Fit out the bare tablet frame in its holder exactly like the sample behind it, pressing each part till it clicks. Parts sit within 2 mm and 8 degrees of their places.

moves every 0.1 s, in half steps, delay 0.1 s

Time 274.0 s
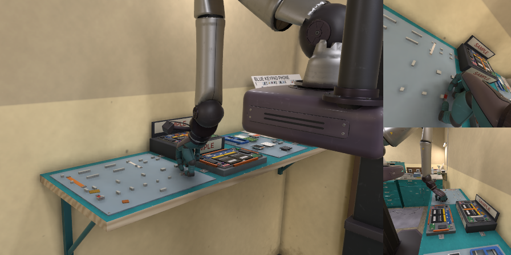C512 R497588496500600500462500592016t517525606i517569607m507543574r490540566l479539559e511450480

hold
hold
Rt500505501i500496501
R502500499
Rt500504500i500496500
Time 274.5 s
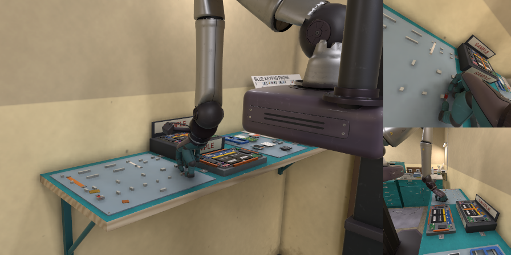C512 R497589496500600500462500592013t517527606i517567607m507543574r490540566l479539559e511450480

Rt500502500i500495500
hold
Rt500501500i500496501
Rt500499499i500499499
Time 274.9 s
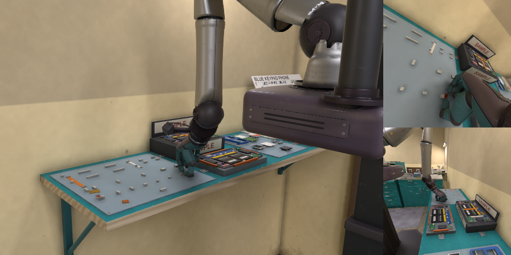C512 R497588496500600500462500592008t517530607i518563608m507543574r490540566l479539559e511450480

Rt501502498i501497498m500500497r500500497l500500498
hold
R502494500t501504499i501497499m500500497r500500497l501500497
R502490500t500503499m500500497r500500497
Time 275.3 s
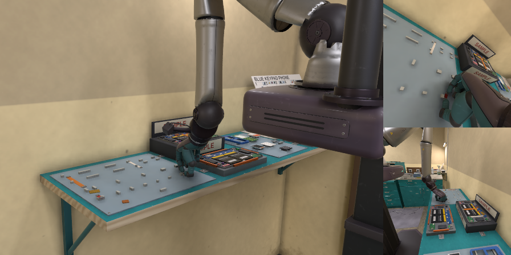C512 R497589496500600500462500592008t518530606i518563607m507543571r490540563l479539557e511450480

R502482500i500496499m500500497r500500497l501501498
R502478499m500500497r500500497l500500498
R502474499m500500497r500500497l500500498
R502474499
